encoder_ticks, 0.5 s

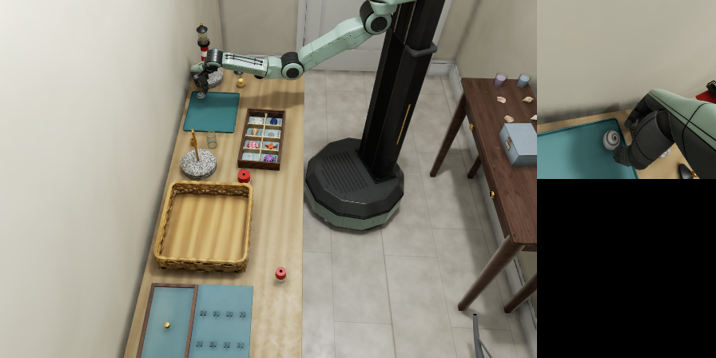R joints 15 50 56 -30 -84 52, 789 -288 63, 0 0 -100, 33 -94 0, 26, tips 19 25 149, 20 88 150, 8 52 90, -13 48 79. Torso joints 552. Base. Camera 1041 1440 1522, -20 -59 -79, -94 33 0
2223,2615,2689,1711,1094,2644,26,19,25,149,20,88,150,8,52,90,-13,48,79,552,0,0,2048

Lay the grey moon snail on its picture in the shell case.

2210,2657,2565,1676,1115,2766,27,19,24,149,19,88,150,8,53,89,-13,48,79,552,0,0,2048
